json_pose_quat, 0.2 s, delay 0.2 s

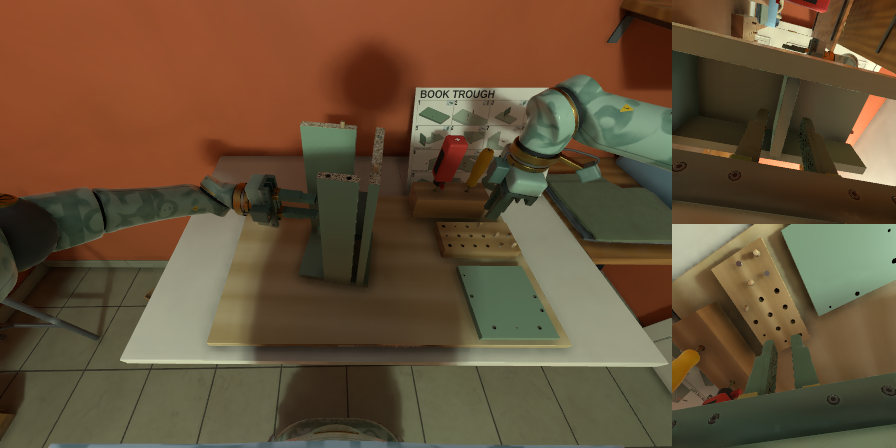R 511 -323 171, 1 1 -100, -97 26 -1, 17. L 511 52 179, -15 -99 1, -1 1 100, 35. Base. Head 0 50. Camera 149 0 556, 64 0 -77, 0 -100 0
{"right": {"position": [0.511, -0.323, 0.171], "rotation": [0.008, -0.608, 0.794, -0.001], "gripper": 0.017}, "left": {"position": [0.511, 0.052, 0.179], "rotation": [0.707, 0.703, -0.056, -0.050], "gripper": 0.035}, "base": [0.000, 0.000, 0.000], "head": [0.003, 0.872]}

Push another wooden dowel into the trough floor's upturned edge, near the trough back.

{"right": {"position": [0.528, -0.380, 0.117], "rotation": [0.008, -0.605, 0.796, 0.000]}}
